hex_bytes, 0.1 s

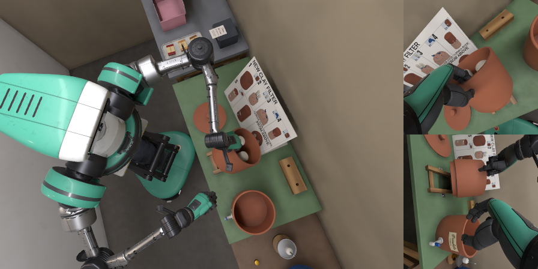R -50 946 -75, 44 87 -23, 47 -1 88, 35, tips 15 22 124, 24 72 126, 6 71 125, -10 40 66, -21 40 60. L 32 956 157, -27 96 -10, -90 -29 -33, 0, tips 14 -49 121, 25 -63 125, 5 -64 126, -10 -43 56, -22 -42 51. Base. Camera 1191, -8 97 23, 100 9 0

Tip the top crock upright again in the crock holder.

800800800800800800A3580080080080080080080080080080080080080080080080086284082480A801FFF800800800800800800800800800800800800800800800800800800
